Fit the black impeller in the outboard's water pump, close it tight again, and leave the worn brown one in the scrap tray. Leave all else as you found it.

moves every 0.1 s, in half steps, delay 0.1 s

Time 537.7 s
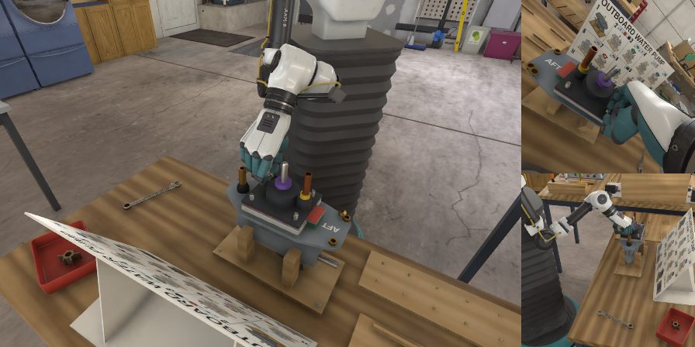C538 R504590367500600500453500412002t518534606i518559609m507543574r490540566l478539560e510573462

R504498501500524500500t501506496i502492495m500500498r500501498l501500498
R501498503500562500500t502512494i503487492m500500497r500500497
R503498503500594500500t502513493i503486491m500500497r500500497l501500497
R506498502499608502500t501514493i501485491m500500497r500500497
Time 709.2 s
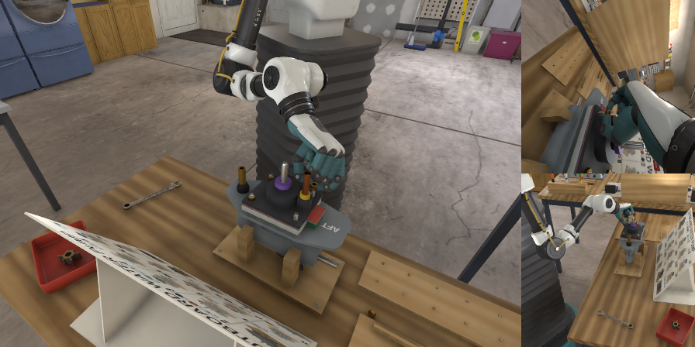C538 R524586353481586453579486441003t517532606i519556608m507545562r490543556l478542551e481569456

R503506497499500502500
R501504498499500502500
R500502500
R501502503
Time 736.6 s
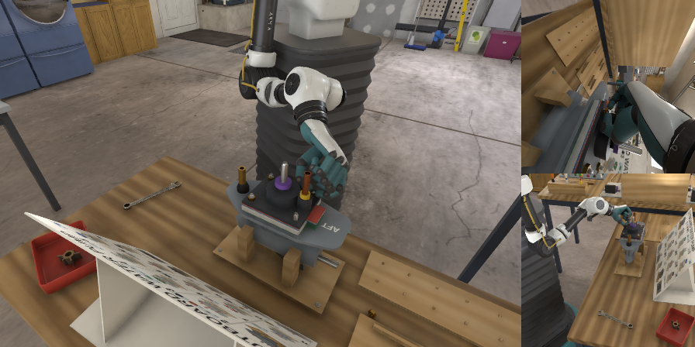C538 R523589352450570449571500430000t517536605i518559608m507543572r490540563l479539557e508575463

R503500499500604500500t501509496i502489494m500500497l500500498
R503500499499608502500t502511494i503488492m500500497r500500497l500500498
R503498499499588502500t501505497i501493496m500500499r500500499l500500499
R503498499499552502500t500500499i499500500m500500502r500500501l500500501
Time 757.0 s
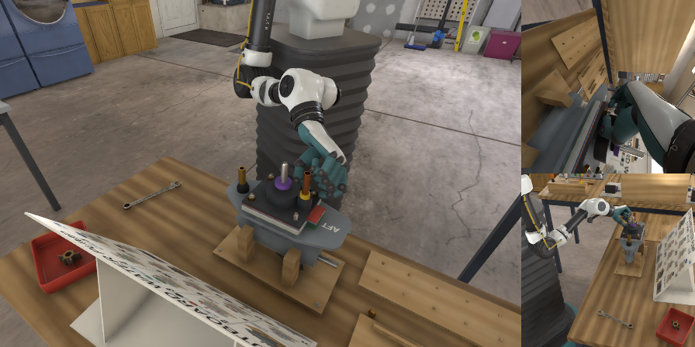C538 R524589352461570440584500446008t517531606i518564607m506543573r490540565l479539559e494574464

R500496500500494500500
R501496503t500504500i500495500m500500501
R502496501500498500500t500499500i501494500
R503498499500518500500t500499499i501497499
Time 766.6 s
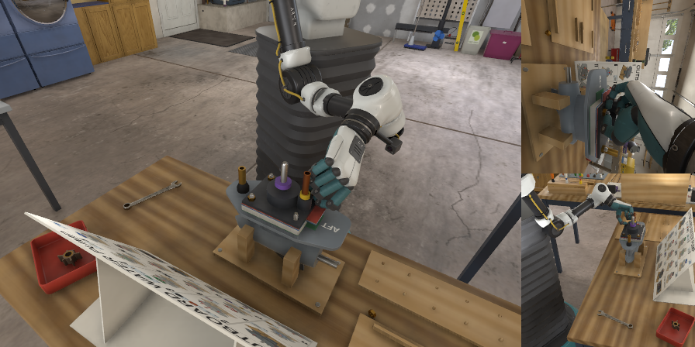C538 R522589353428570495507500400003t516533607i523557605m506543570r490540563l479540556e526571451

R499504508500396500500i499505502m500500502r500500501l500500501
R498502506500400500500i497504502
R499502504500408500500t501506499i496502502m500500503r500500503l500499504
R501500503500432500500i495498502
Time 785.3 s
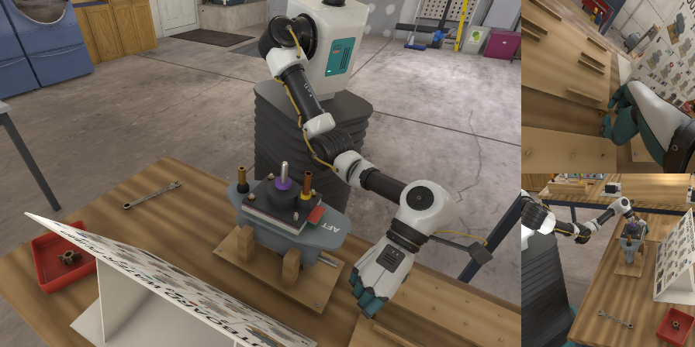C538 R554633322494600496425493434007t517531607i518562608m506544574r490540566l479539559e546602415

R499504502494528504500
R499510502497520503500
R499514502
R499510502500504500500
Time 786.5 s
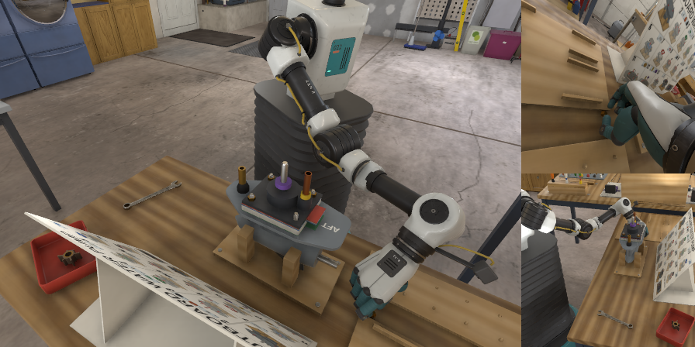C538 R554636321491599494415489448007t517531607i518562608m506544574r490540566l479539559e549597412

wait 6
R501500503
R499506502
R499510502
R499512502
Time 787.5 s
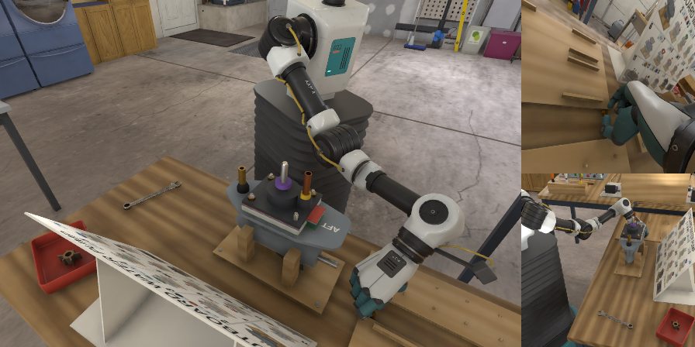C538 R554637321491599494415489448007t517531607i518562608m506544574r490540566l479539559e548597412

hold
Rt500505500i500495500
hold
Ri501495500
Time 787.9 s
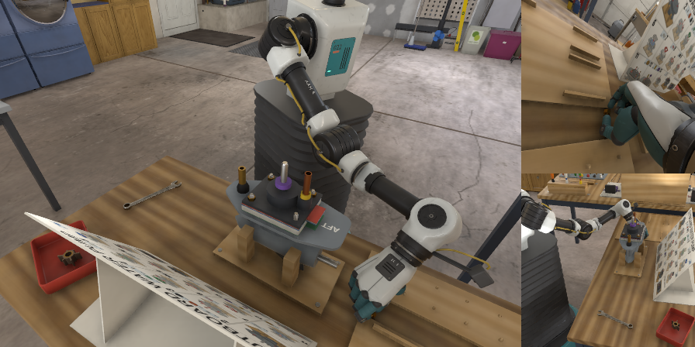C538 R554638321491599494415489448005t517532607i518561608m506544574r490540566l479539559e548597412

Ri501495500
Rt500501500i501495500
Rt500501500i500495500
Rt500499499i500499499
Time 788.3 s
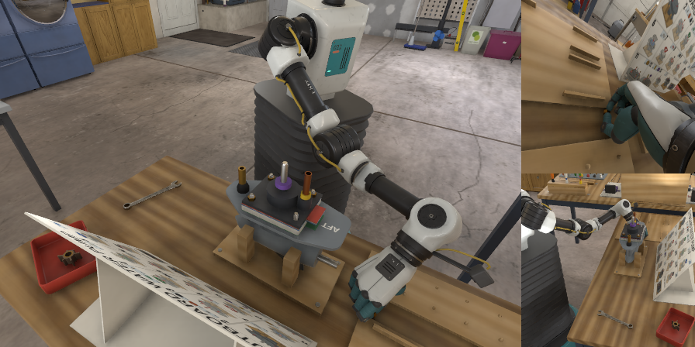C538 R554638321491599494415489448000t517536607i519555608m506544574r490540566l479539559e548597412

Rt501502497i501498497m500500497r500500497l500500498
hold
Rt500505498i500496499m500500497r500500497l501500497
Rt500504499m500500497r500500497
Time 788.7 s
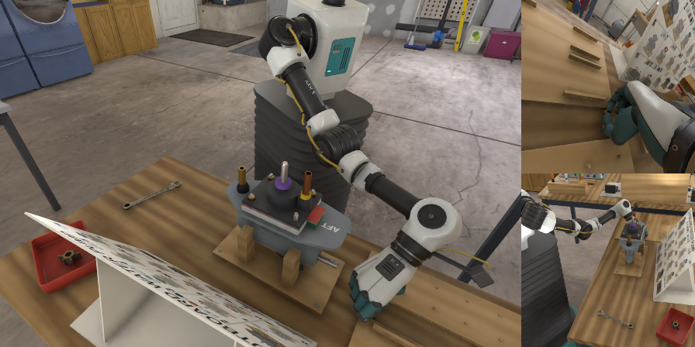C538 R554638321491599494415489448000t518536605i520554607m506544571r490540563l479540558e548597412

Rm500500497r500500497l501501498
Rm500500497r500500497l500500498
Rm500500497r500500497l500500498
hold
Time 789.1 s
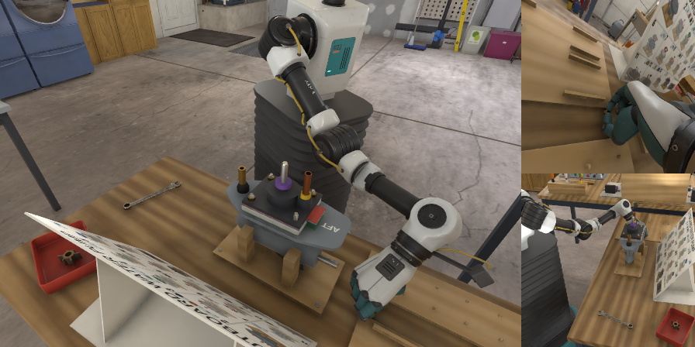C538 R554638321491599494415489448000t517536606i519553608m507544566r490540559l479540554e548597412

Rm500501497r500501498l500501498
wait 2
Rr499502499
R501494503
R501486503
R501480503500498500500
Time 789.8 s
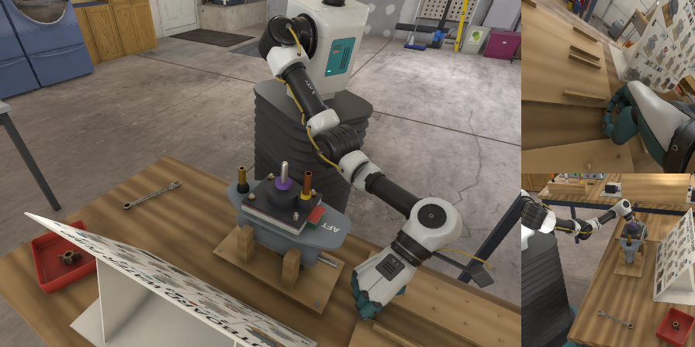C538 R554638321491599494415489448000t517536606i519554608m507545564r490542557l479541552e548597412

R499476502
R499480502500492500500
R501482503500484500500
R501484504500472500500
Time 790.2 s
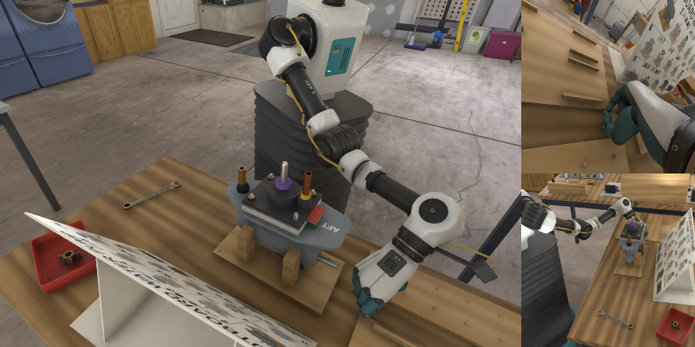C538 R554635321491599494417490445000t517536606i519554608m507545564r490543557l478541552e548598413

R501482504500464500500
R501484504500460500500
R502482505500458500500
R502482505500458500500
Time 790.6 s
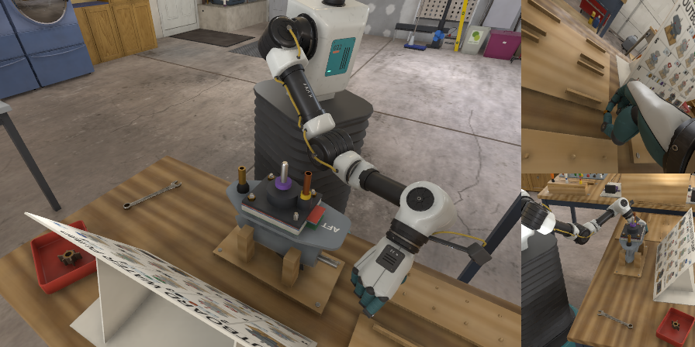C538 R554632322493599493432490427000t517536606i519554608m507545564r490543557l478541552e545604417

R502482505498458499500
R501484503498462499500
R501486503500468500500
R501488503500478500500
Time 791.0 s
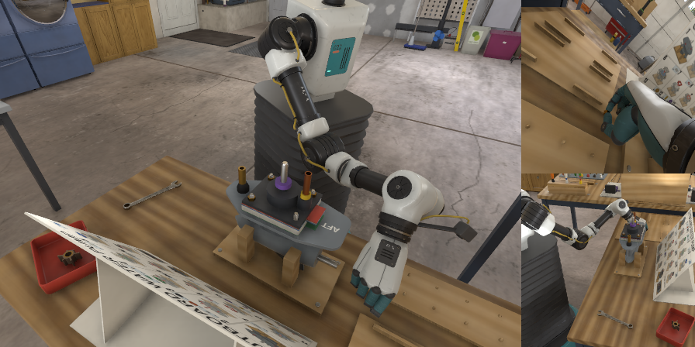C538 R554630322495599491451490414000t517536606i519554608m507545564r490543557l478541552e542608420

hold
hold
R501494503
hold
hold
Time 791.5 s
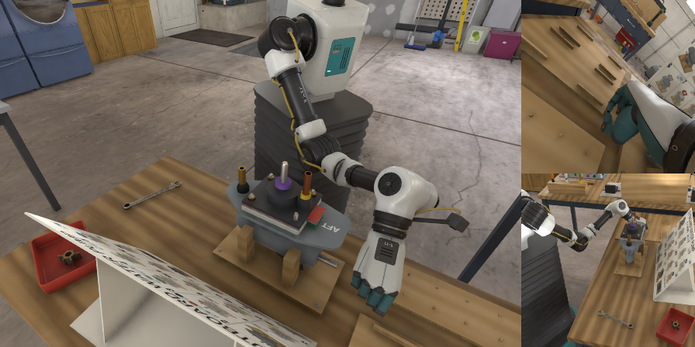C538 R555629322496599491459490409000t517536606i519554608m507545564r490543557l478541552e541609421

hold
R501494503
R501486503e498488499
R501472503t501503499i501496497e498474499
R499458502e497456501
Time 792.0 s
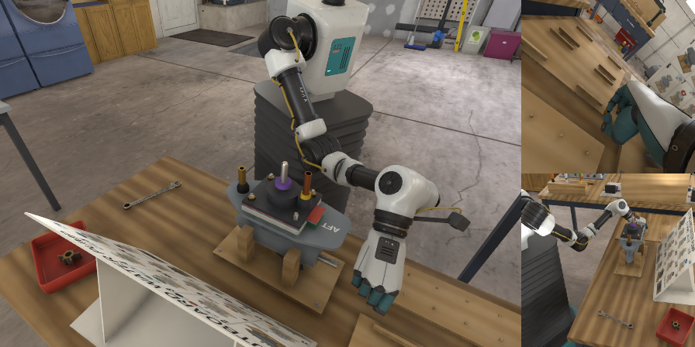C538 R555627322496599491459490409000t517536606i519553608m507545564r490543557l478541552e541607421

R499448502e496446501
R499440502498500499500e496440501
R501440503e497440501
R501442503e497440501
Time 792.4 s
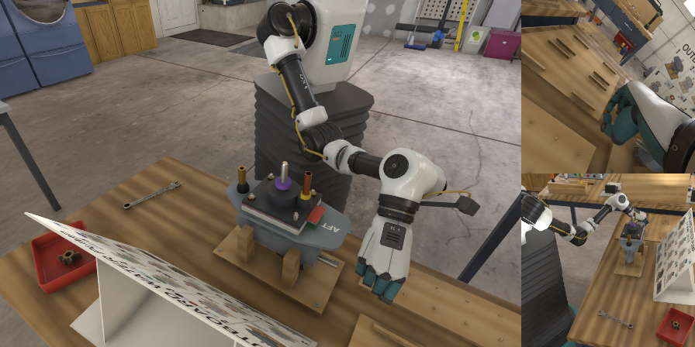C538 R555618322496599490459489409000t518536606i519553607m507545564r490543557l478541552e541600421

R501448503e497440501
R501450503e497440501
R501450503e497442501
R499452502e497444501
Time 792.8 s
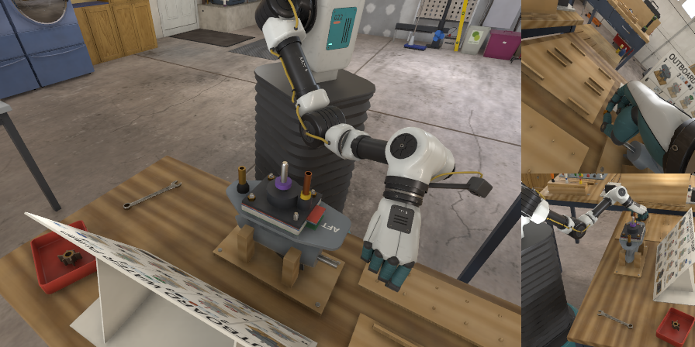C538 R555607322497599490459489409000t518536606i519553607m507545564r490543557l478541552e540586421

R499452502e496444501
R499452504e497444501
R501448503e497444501
R501450504e498444499
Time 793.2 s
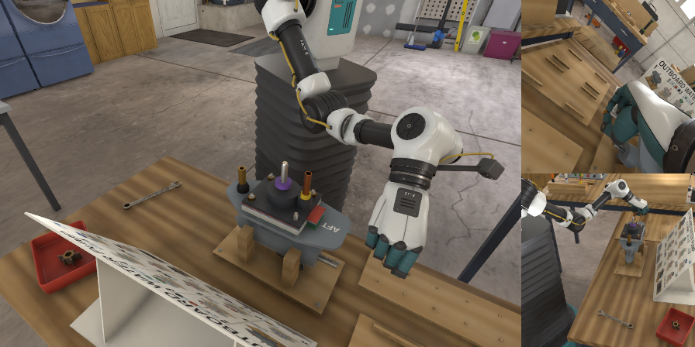C538 R555598322496599490459489409000t518536606i519553607m507545564r490543557l478541552e540575422

R501450503e498444499
R501452503e498444499
R501452503e498444499
R501450504502500501500e498444499
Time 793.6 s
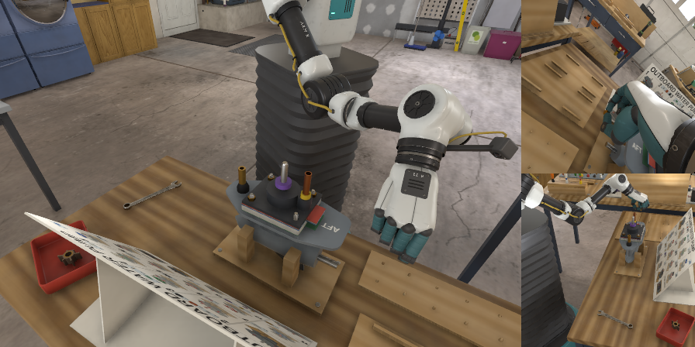C538 R555589322496599490459489409000t518536606i519553607m507545564r490543557l478541552e540565422

R501450504e498446499
R501450503e498448499
R501456503e497450501
R499462502e497452501
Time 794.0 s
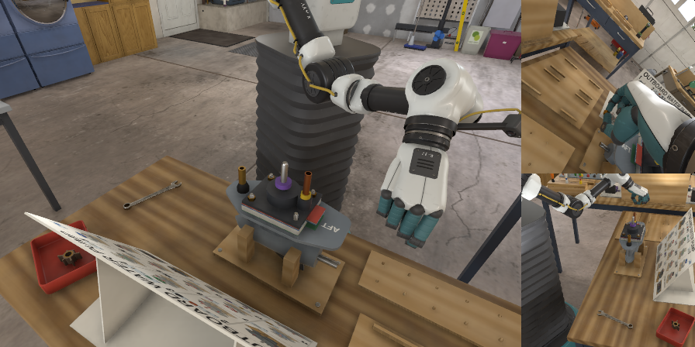C538 R555582322496600491459490409000t518536606i519553607m507545564r490543557l478541552e540557422

R499474502e497466501
Re497482501
hold
hold
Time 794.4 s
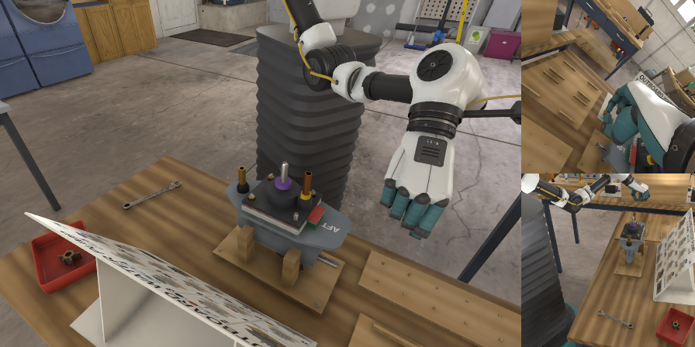C538 R554578322496600491459490409000t518536606i519553607m507545564r490543557l478541552e539550423

hold
hold
hold
R480506514
R457522527500498500500
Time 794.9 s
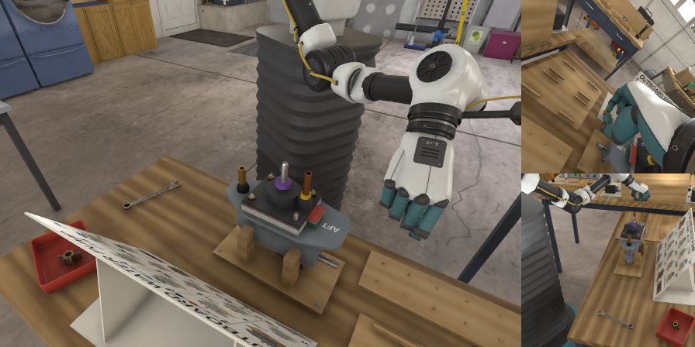C538 R554578322496599491459490409000t518536606i519553607m507545564r490543557l478541552e539551423

R427542547499496502500
R413548557497494501500
R414546559499492502500
R431536552500490500500
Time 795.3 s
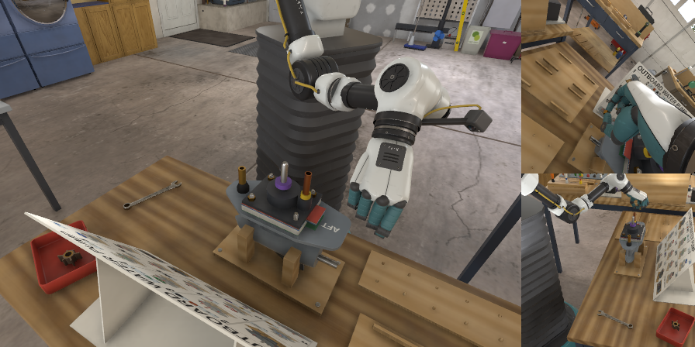C538 R541586330496599490462489408000t518536606i519553607m507545564r490543557l478541552e526563433

R460532535
R483530519500496500500i500497499
R497520508
hold
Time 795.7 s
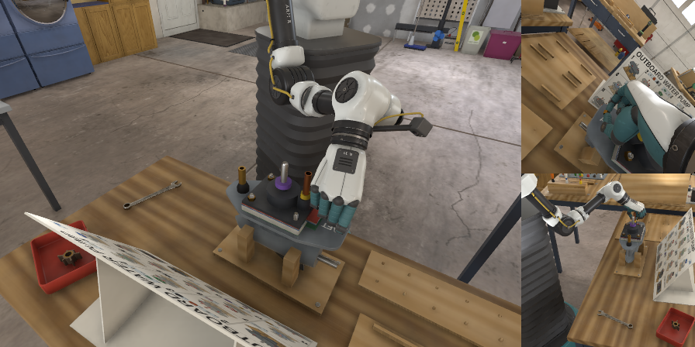C538 R533593336497599490466489407000t518536606i519553607m507545564r490543557l478541552e519567438

hold
hold
R499494502
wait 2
R501494503
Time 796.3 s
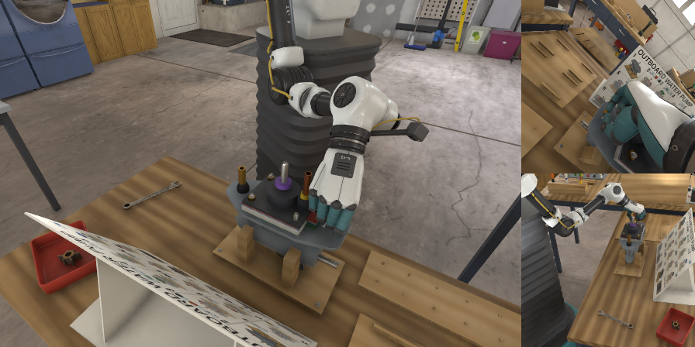C538 R533594336496599490466489407000t518536606i519553608m507545564r490543557l478541552e519567438

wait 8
R499498502
R499502502
R499504502
R501504503
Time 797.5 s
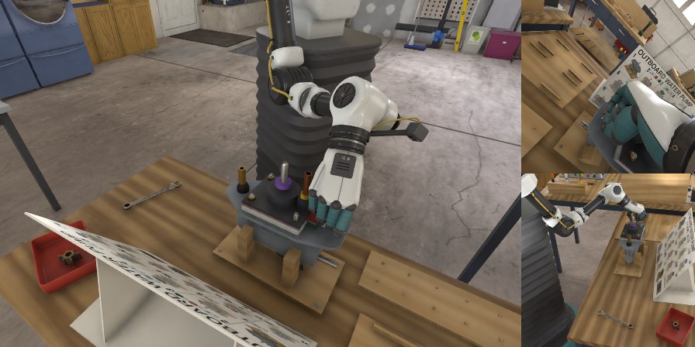C538 R533595336496599490466489407000t518536606i519553608m507545564r490543557l478541552e519568438

R502504501
R502504501
R501502503
hold
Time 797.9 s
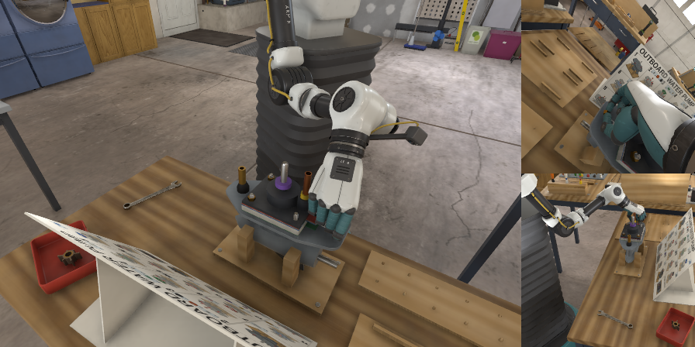C538 R533596336496599490466489407000t518536606i519553608m507545564r490543557l478541552e519568439

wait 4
R501498503
hold
hold
R501498503t500502499i500498499
Rt500499500i500499500
Rt500498500i500502500
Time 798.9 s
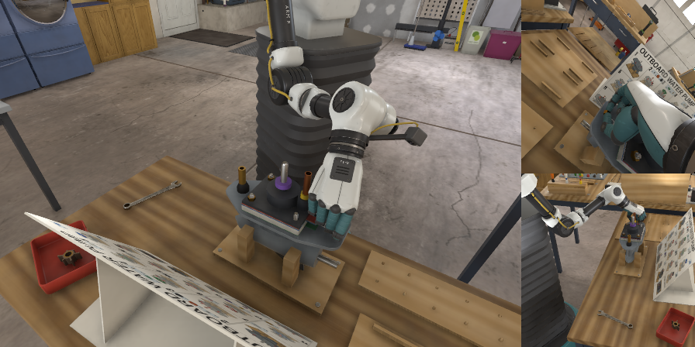C538 R533596336496599490466489407000t518536606i519553608m507545564r490543557l478541552e519568439

Rt500495502i499504500
Rt500491501i499512499m500500502r500500502l500500502
Rt500493500i499510500m500499505r500498503l500500503
Rt500498499m500500506r500498504l500499503
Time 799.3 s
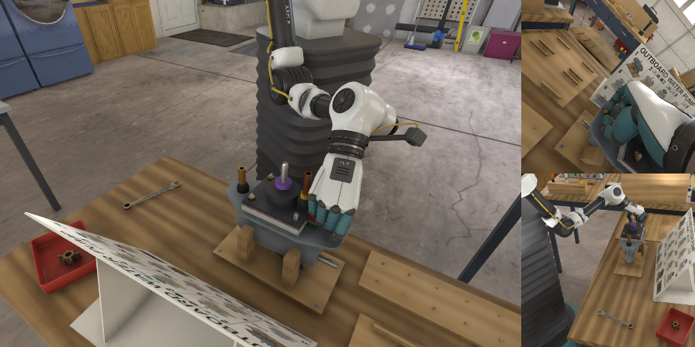C538 R533596336496599490466489407010t517528607i518562607m507545565r490542558l478541554e519568439

Rm500500506r500499502l500500503
Rt500502500m500499505r500500502l500500502
Rt500501500r500500502
Rr500500502l500500501
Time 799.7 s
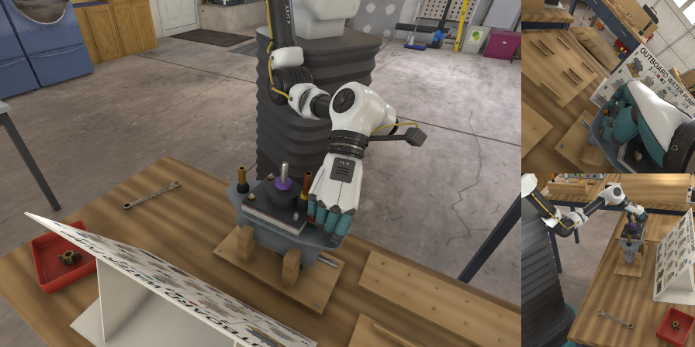C538 R533596336496599490466489407012t517528607i518565608m507544572r490541561l478540557e519568439

Rm500500501r500500502
Rr500500502l501500501
Rr500500502
R504494508505498498500r500500502
R504492514511496498500l500499501
R506492515515494494500
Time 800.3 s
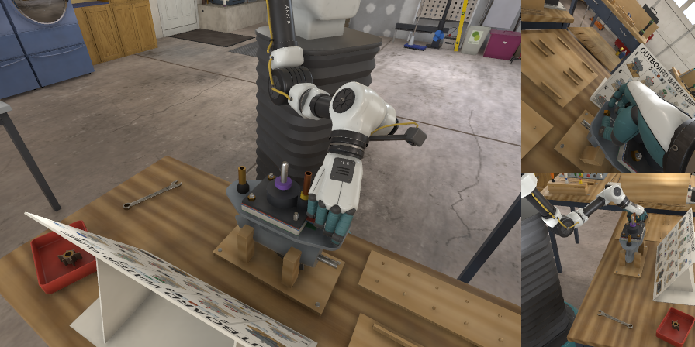C538 R533596337497600492467492406010t517529607i518565608m507543574r490541566l479540558e519567438

R504492512514494496500
R503494510510494497500
R502494511
R502494511501496498500
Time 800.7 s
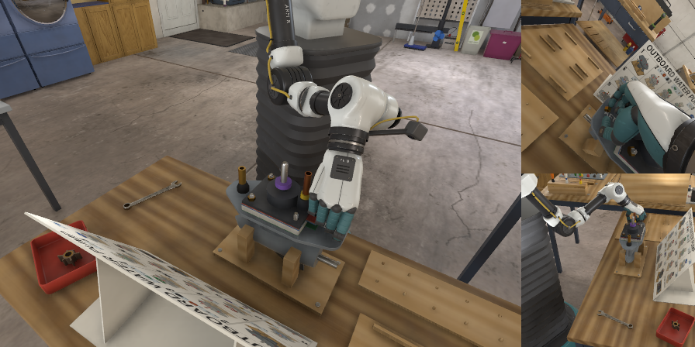C538 R534595339500600500470500405011t517529607i518565608m507543574r490541566l478539559e518567437

R502494511500498500500
R503494510
R503494510
R503492510
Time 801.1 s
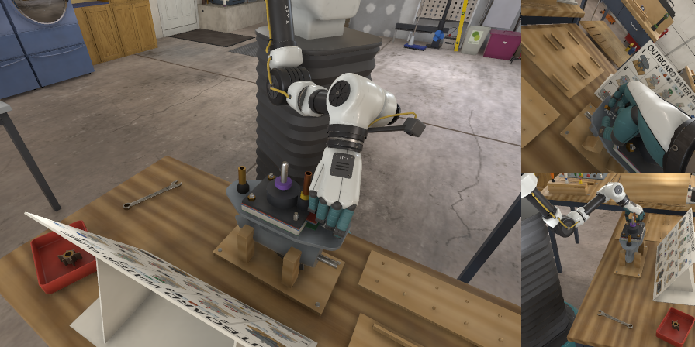C538 R534595340500600500471500404011t517529607i518565608m507543574r490541566l478539559e518567438

R502490507
R501490498
R498492489
R498494489
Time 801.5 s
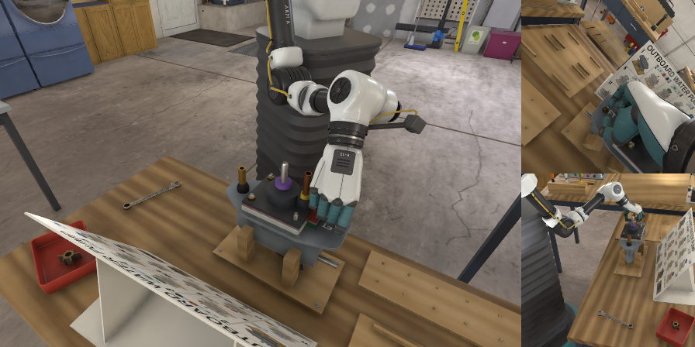C538 R534594340500600500471500404011t517529607i518565608m507543574r490541566l478539559e518567438

hold
hold
hold
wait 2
R501496503
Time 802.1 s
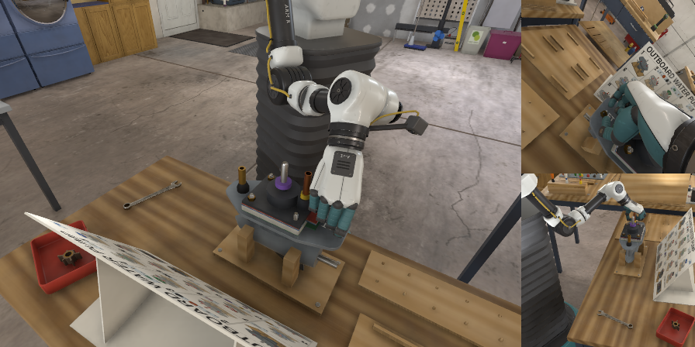C538 R534594339500600500471500404011t517529607i518565608m507543574r490541566l478539559e518567437

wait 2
R501506503
R501514504
R501520504
R501514503
R501508503
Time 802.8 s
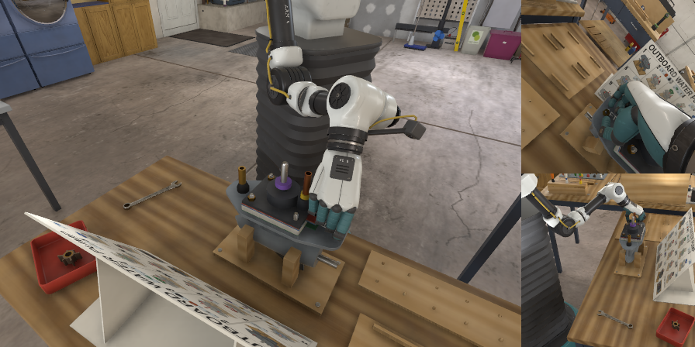C538 R534597339500600500471500404011t517529607i518565608m507543574r490541566l478539559e518567438

Rt500505500i500495500
hold
hold
Ri500496501
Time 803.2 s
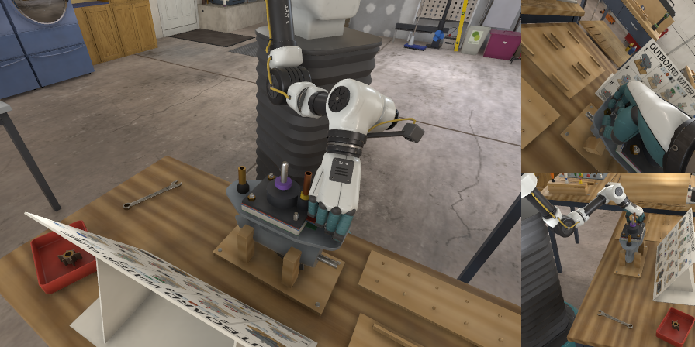C538 R534597339500600500471500404004t517533606i518561607m507543574r490541566l478539559e518567438

Rt500501500i500496501
Rt500502500i500495500
Rt500500499i500499499
Rt501502498i501498498m500500497r500500497l501500498
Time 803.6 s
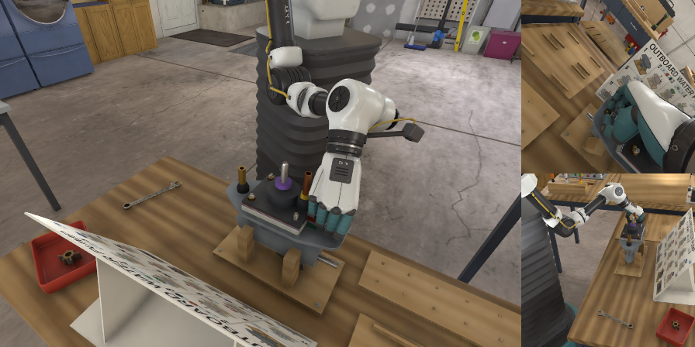C538 R534597339500600499471499404002t517534607i518558608m507543574r490541566l478539559e518567438

hold
Rt501504498i501497499m500500497r500500497l501500497
Rt500503499i500497500m500500497r500500497
Rm500500497l500500498
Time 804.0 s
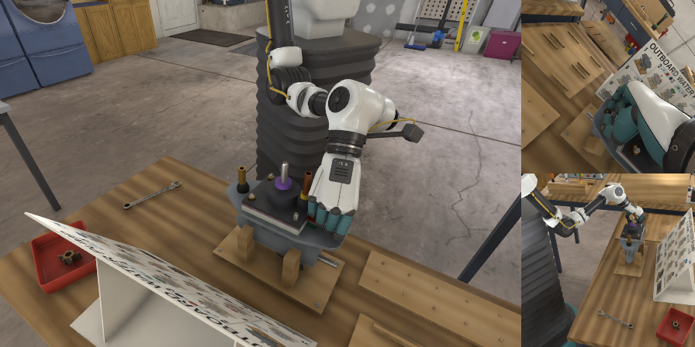C538 R534597339500600500471499404002t518534605i519558607m507543571r490540563l479540556e518567438

Rm500500497r500500497l500500498
hold
Rt500503499i501496499m500500497r500501497l500501498
hold
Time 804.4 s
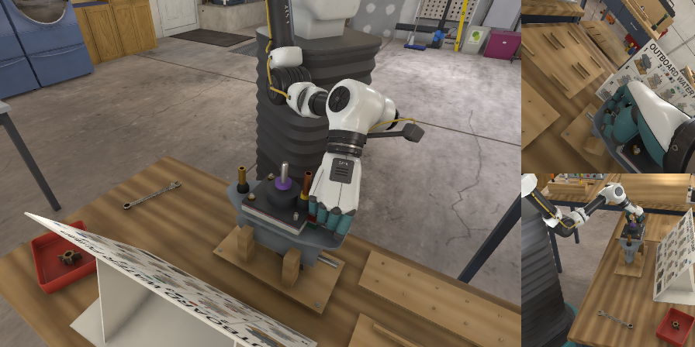C538 R534597339500600499471499404002t518534606i519558607m507543567r490541559l479540554e518567438

hold
Rm500501499r500501499l500501499
hold
R503498503
R503492503
R501484503
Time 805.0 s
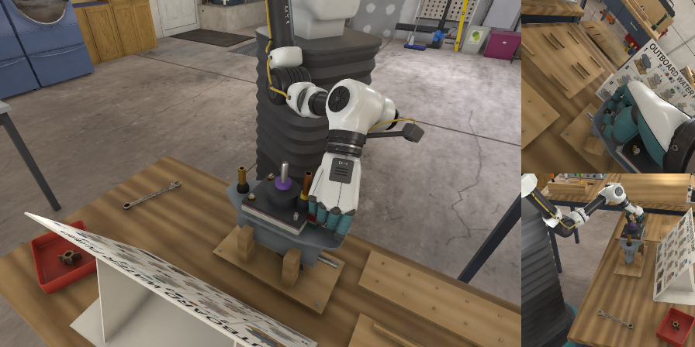C538 R534597339500600500471500404002t518534606i519558608m507544565r490542557l478541552e518567438

R501478503
R501480503
R501486503
hold
